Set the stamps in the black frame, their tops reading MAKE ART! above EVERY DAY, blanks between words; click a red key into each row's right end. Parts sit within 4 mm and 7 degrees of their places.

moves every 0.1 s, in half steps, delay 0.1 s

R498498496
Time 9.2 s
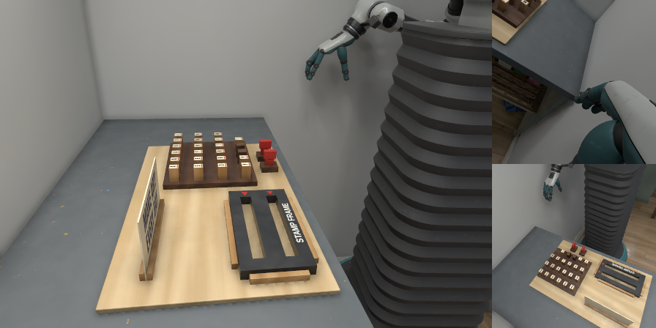C527 R566558521500600500400500499096t515488623i521606624m504606625r487607622l472604602e668524533

Rm500498500
Ri498500500m500481499r500489501l500498501
Ri496500500m500456485r500458494l502476507
Ri495500500m502445462r502437467l506446496
Rm502459456r503450448l507439468
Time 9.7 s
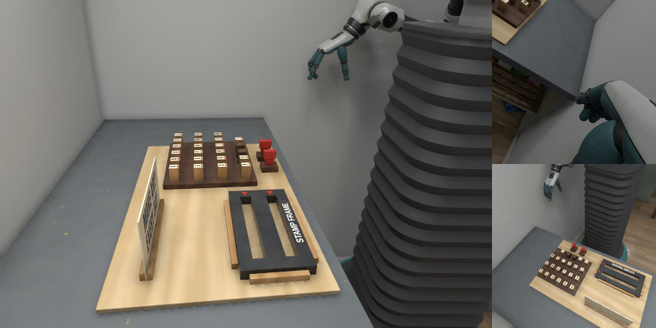C527 R566558520500600500400500499085t515488623i518605624m504572617r487577620l473589608e668524533

Ri498500500m502483469l505462455
Rl501489465
Rm500499494l500500486
Rm500500496r500500495l501500495
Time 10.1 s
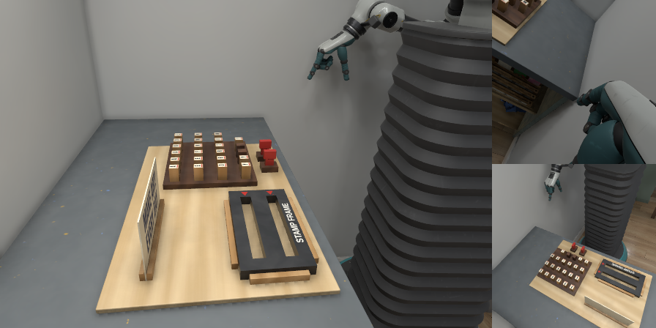C527 R566558520500600500400500499071t515488623i516605624m506544578r490540571l478538564e668524533

Rl501501496 B500501503
Rr500501497l500501497 B499502510
B498503521
R498498496 B498505532
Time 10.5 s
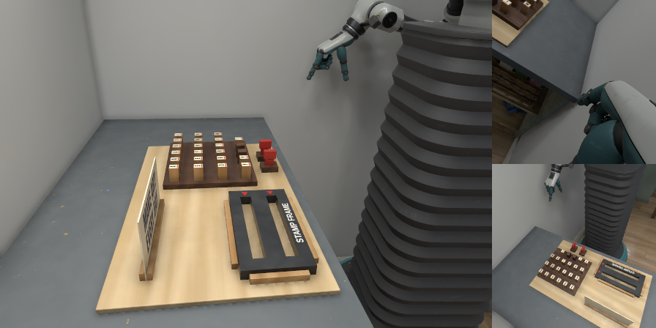C527 R565558519500600500400500497072t515488623i515605624m506544575r490540566l479539560e667524533

B497508542
B496509551
B495510559
B495512566
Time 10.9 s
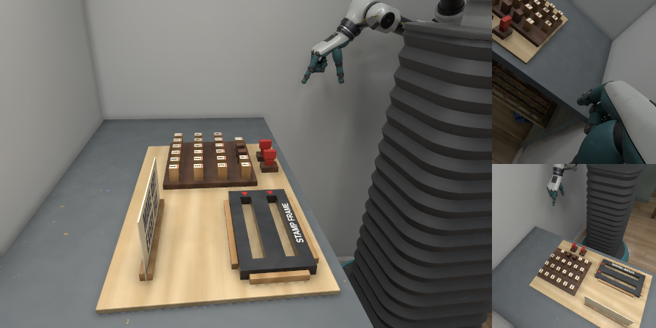C527 R558558506500600500401500484072t515488623i515605624m506544575r490541566l479539560e659524534

B494513572
B493513576
B493514579
B493514582
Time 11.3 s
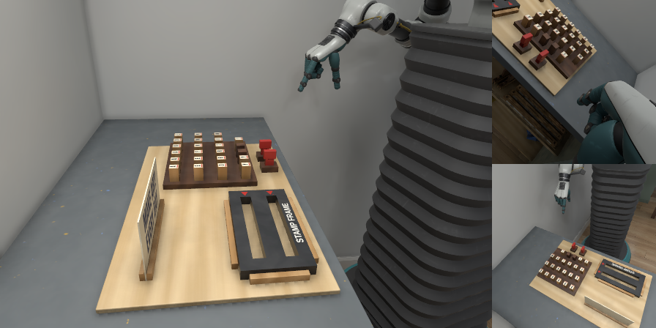C527 R552558483500600500407500463072t515488623i515605624m506544575r490541566l479539560e644524532

B493514581
B493514581
B494513577
B494512573
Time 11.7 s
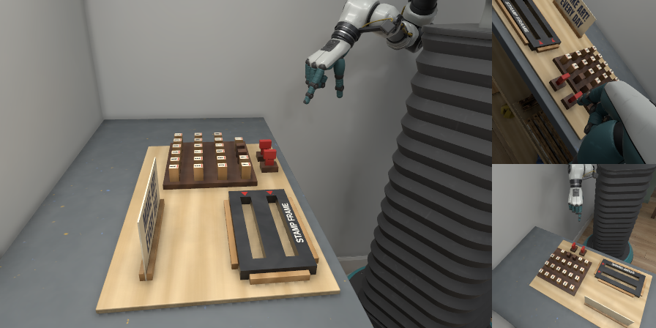C527 R550558457500600500418500442072t515488623i515605624m506544575r490541566l479539560e628524527

B495512567
B495511560
B496509552
B496507544
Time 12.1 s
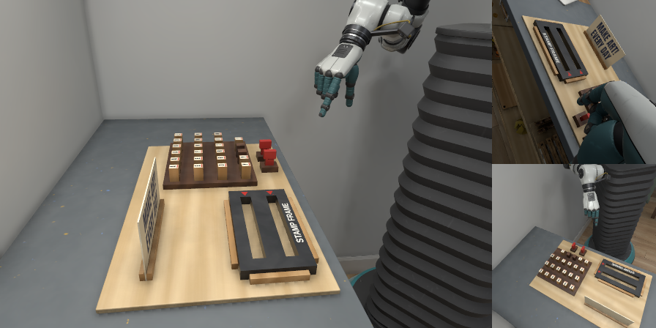C527 R553558436500600500431500428072t515488623i515605624m506544575r490541566l479539560e616524519

B497506534
B498504523
B500502512
hold
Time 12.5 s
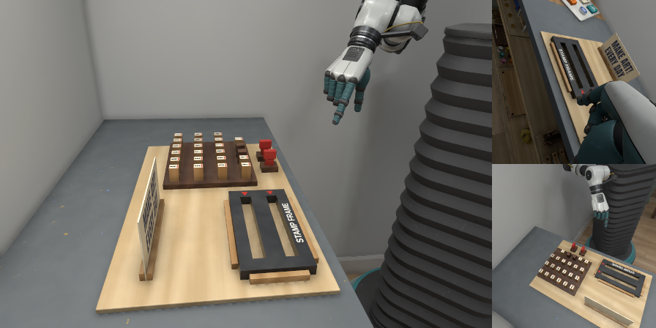C527 R556558427500600500438500422072t515488623i515605624m506544575r490541566l479539560e610524514

hold
hold
hold
hold
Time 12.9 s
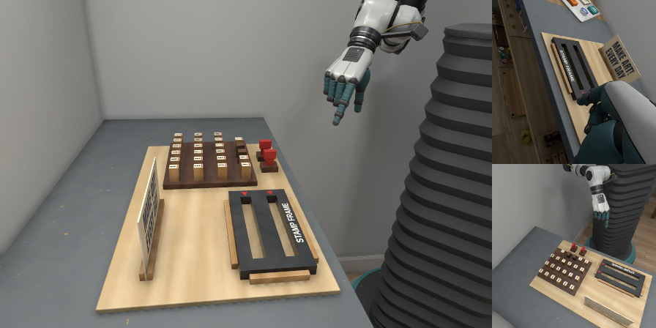C527 R556558426500600500438500422072t515488623i515605624m506544575r490541566l479539560e609524514

R501500496
R489504495501504498500
R471512493502508497500
R449520493505514496500
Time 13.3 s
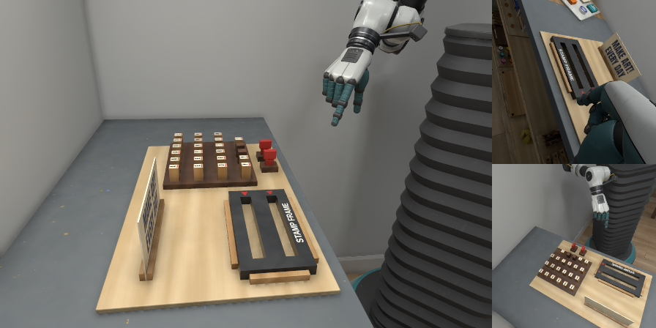C527 R555559426501600500437500423072t515488623i515605624m506544575r490541566l479539560e609524514

R427526495508520496500
R403524498508528496500
R380516504507536497500
R361502514504542501500
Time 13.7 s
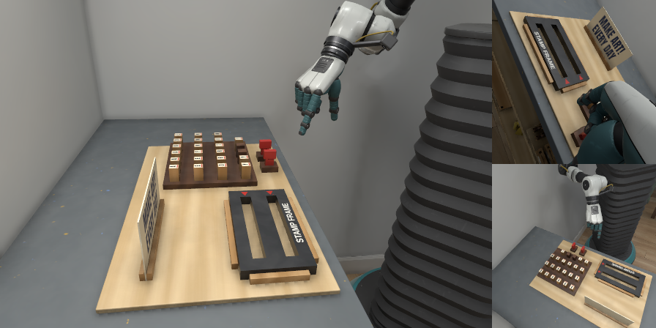C527 R538564426505600504425506434072t515488623i515605624m506544575r490541566l479539560e595524511

R351488522502546504500
R348472527501548506500
R356460532498548506500
R373452533497544508500
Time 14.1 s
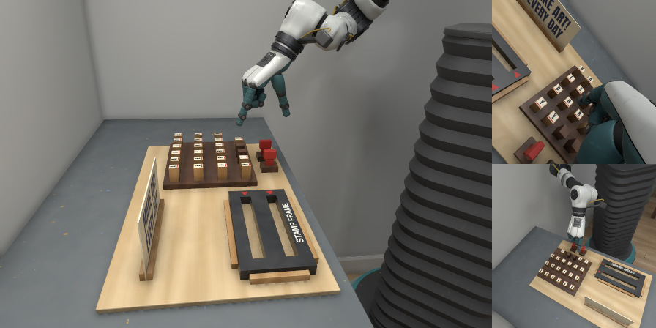C527 R506562432505600504407506463072t515488623i515606624m506544575r490541566l479539560e574516507

R395452531496538509500
R426458525497528508500
R460472517498516506500
R484486506
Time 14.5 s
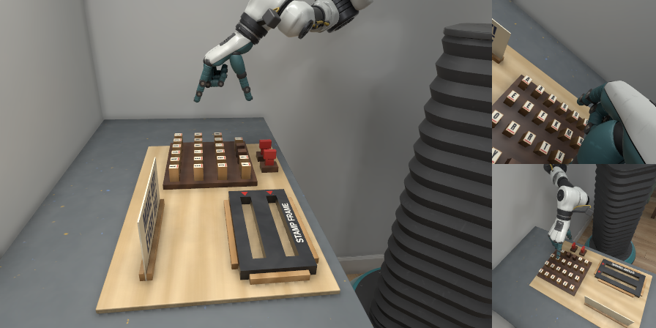C527 R486553438501600500401501486072t515488623i515606624m506544575r490541566l479539560e562509504

hold
R504498498500500500500
hold
R501500498t500505501i500495501
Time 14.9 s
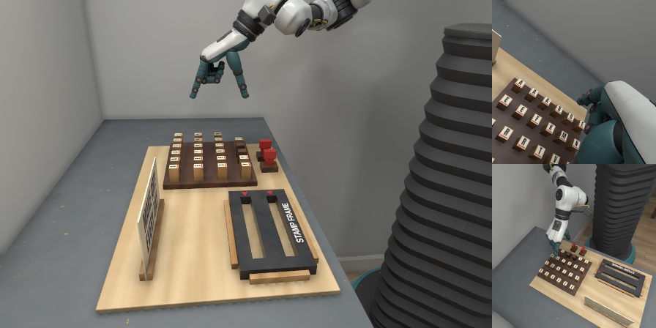C527 R485552438500600500401500488072t515488623i515606624m506544575r490541566l479539560e561508504

R496506502t500512501i500489501
R494510506t500513501i500486501
R493514507t500513500i500486500
R491518506t500512500i500487500
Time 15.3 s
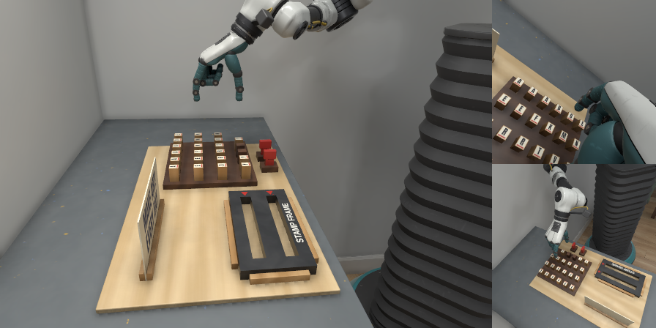C527 R484554439500600500401500488052t515500624i516592625m506544575r490541566l479539560e562508504

R488520507t500513500i500487500
R487520508t500513500i500487500
R486522510t500511500i500488500
R486522510t500509500i500496500
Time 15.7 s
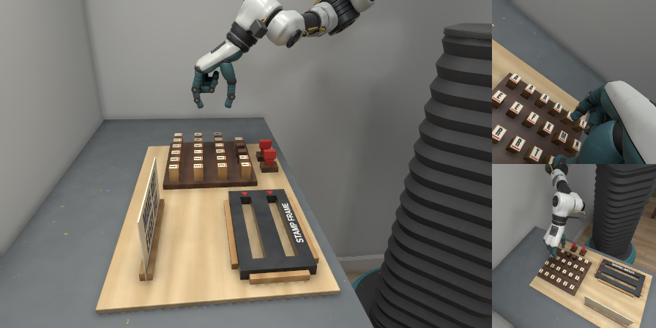C527 R481559441500600500401500488029t515516624i516575625m506544575r490541566l479539560e563510503

R486522510t500507500i500496500
R486524510t500499500i500497500m500500499r500500499
R486526510t500503499i500491499m500500498r500500498l500500498
R486524510t500501500i499499500m501500500r500499500l501500500
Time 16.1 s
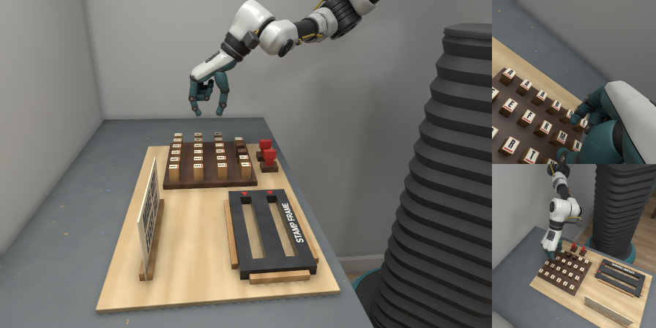C527 R478565444500600500401500488020t515522624i516570625m506544574r490541566l479539559e564513501

R486522510t500507499i500497499m500500499r500500499l501500500
R486522510t500501500i499500500m500500501r500500501l500500501
R486522510t500504499i500495499m500500499r500500499l500500499
R486520510t500500501i500501500m500500501r500500501l500500501
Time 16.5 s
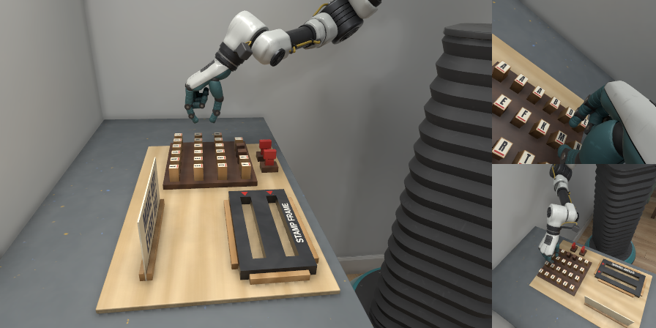C527 R475570446500600500401500488014t515526624i515567625m506544573r490540566l479539559e564515498

R489520509t500499501i500503501
R490518508l500500501
R491516506
R493516507
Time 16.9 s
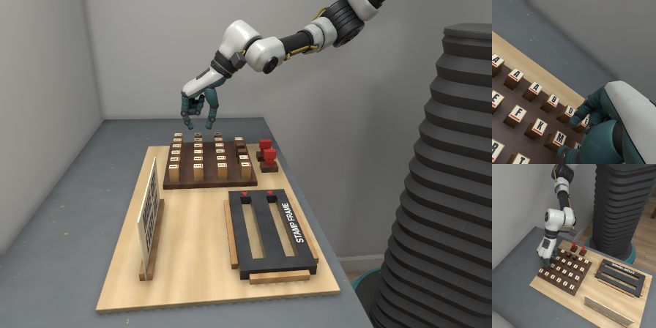C527 R472575448500600500401500488016t515525625i515569626m506544574r490540566l479539560e565517495

R494520506
R496522502
R500514500
R503504499
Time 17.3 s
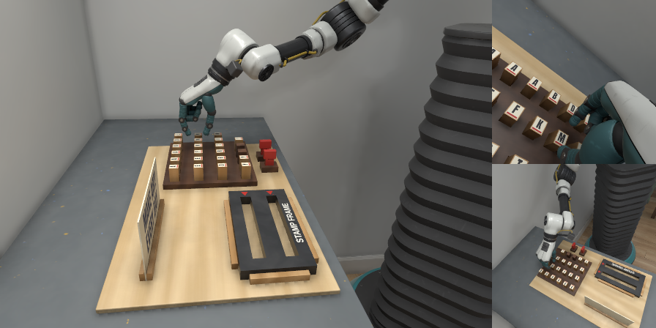C527 R470580449500600500401500488016t515525625i515569626m506544574r490540566l479539560e565519492

hold
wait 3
R503494499
hold
R503494499
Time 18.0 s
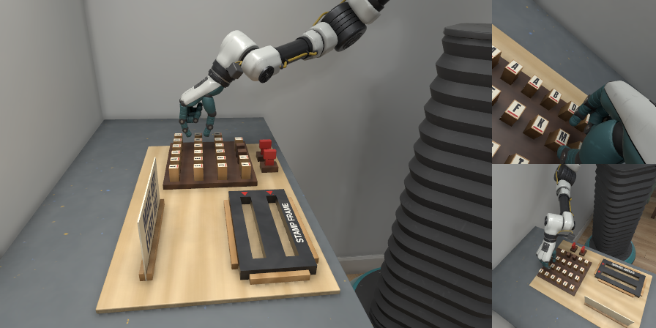C527 R470580449500600500401500488016t515525625i515569626m506544574r490540566l479539560e565519492

hold
hold
R501504498
R501512498
R502522497
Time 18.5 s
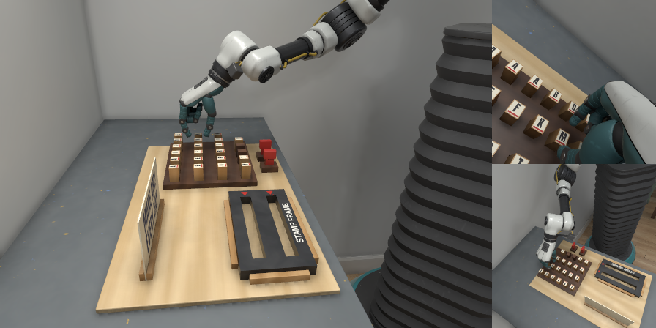C527 R470581449500600500401500488016t515525625i515569626m506544574r490540566l479539560e565519492

R501524498
R503520499
R503514499
R503506499
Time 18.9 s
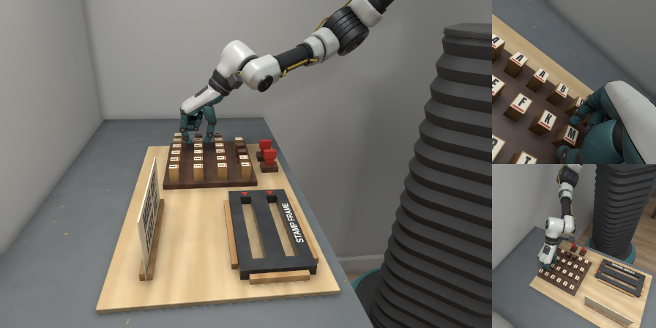C527 R471586449500600500401500488016t515525625i515569626m506544574r490540566l479539560e566521488

hold
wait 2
Rt500507500i500494500
hold
Ri500494500
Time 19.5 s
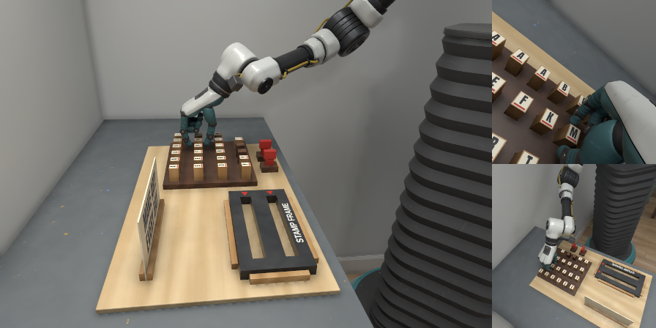C527 R471587449500600500401500488014t515526625i515568626m506544574r490540566l479539560e566522488

Rt500505499i500495499r500500499l500500499
R501490498t500509497i501491497m500500498r500500497l500501498
R501478498t501509497m500500497l501500497
R500460500t501507498i501493498m500500497r500500497l501501497
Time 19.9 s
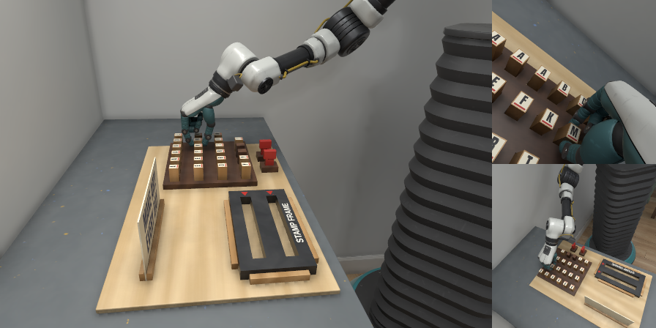C527 R471586449500600500401500488006t515532624i515563625m506544574r490540565l478539559e566522488

R502446501t501509498i501491498m500500497r500500497
R505442496t501511497i502490497m500500497r500500497l500500498
R507446486m500500497r500500497l500500498
R513460466t501509497i502491497m500500497r500500497l500500498
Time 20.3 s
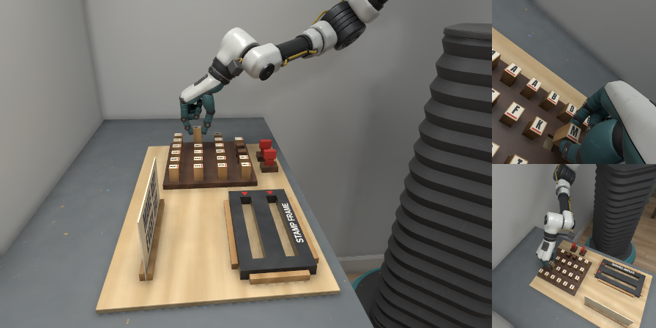C527 R471577449500600500401500488006t515532624i515562625m507544570r490540561l479540556e565518493

R520474444t501508498i501492498m500500497l500501498
R530486422m500500497r500501497l500501498
R536494406t501510497i501490497m500500497l500501498
R540498397m500500497l500501498
